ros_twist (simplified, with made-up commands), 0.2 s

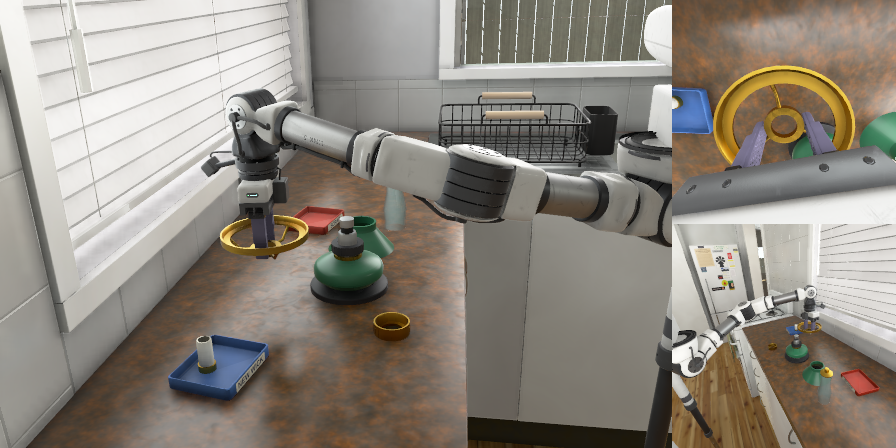R 865 60 106, 0 -1 -100, 8 -100 1, 51. Base. Camera 573 1006 513, 16 -92 -36, -99 -16 -4

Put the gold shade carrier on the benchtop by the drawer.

twist: {linear: {x: 0.101, y: 0.049, z: -0.182}, angular: {x: 0.01, y: 0.00, z: 0.09}}
gripper: {position: 0.039}
cmd_vel: {linear: {x: 0.000, y: 0.000}, angular: {z: 0.00}}
